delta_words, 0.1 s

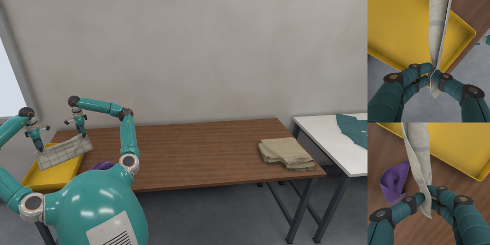R -636 849 1244, -1 100 0, -60 0 80, 0, tips 0 -14 144, 12 2 146, -12 2 146. L -828 846 1097, 0 100 0, 61 0 -79, 0, tips 0 11 144, 12 -2 146, -12 -4 146. Base. Camera 1877, 0 52 85, 100 0 0

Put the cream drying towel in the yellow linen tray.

R right 1 tipaway 0t500522489i500481489m500482490 L right 1 tipaway 0 open 1t500476486i500520488m500520489 B515526561
